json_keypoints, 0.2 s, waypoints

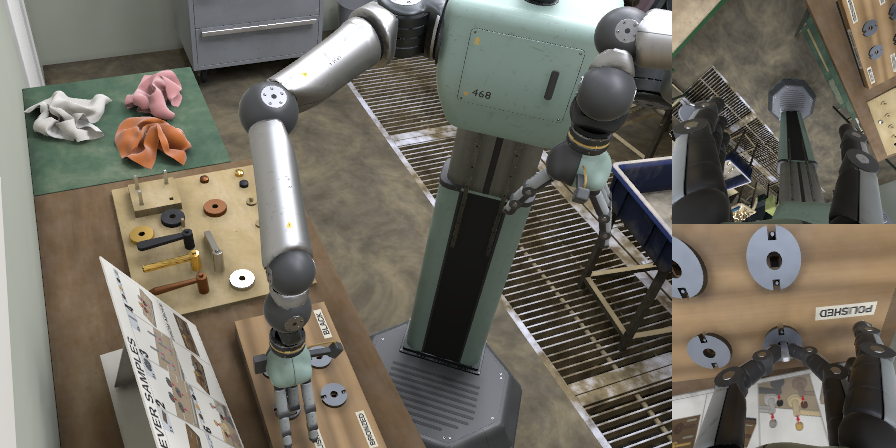R 637 -245 66, 7 4 -100, 80 60 8, 3, tips 0 -11 144, 23 83 143, 0 10 146, -23 83 143. L 394 117 428, 0 0 -100, 0 -100 0, 126, tips 0 76 145, 23 -74 147, 0 -74 147, -23 -74 147. Base. Camera 1307 -10 1160, -71 -18 -68, -31 95 6
{"right": {"points": [628.8, -250.0, 186.0, 628.1, -251.8, 65.5, 646.5, -238.0, 67.4], "thumb": [0.0, -10.6, 144.4], "index": [23.0, 82.6, 143.5], "middle": [0.0, 10.1, 146.3], "ring": [-23.0, 83.4, 143.4]}, "left": {"points": [394.4, 116.9, 547.7, 394.2, 43.9, 427.7, 394.1, 190.0, 427.8], "thumb": [0.0, 75.7, 144.9], "index": [23.0, -74.1, 146.5], "middle": [0.0, -74.1, 146.5], "ring": [-23.0, -74.1, 146.5]}, "base": [0.0, 0.0, 0.000]}

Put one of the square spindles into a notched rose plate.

{"right": {"points": [628.2, -249.8, 184.2, 627.0, -251.8, 63.6, 646.2, -237.3, 65.6], "thumb": [0.0, -11.7, 144.4], "index": [23.0, 82.2, 143.7], "middle": [0.0, 10.4, 146.1], "ring": [-23.0, 85.3, 142.9]}, "left": {"points": [394.4, 116.8, 547.8, 394.4, 43.9, 427.7, 394.3, 190.0, 427.8]}, "base": [-0.1, 0.0, 0.000]}
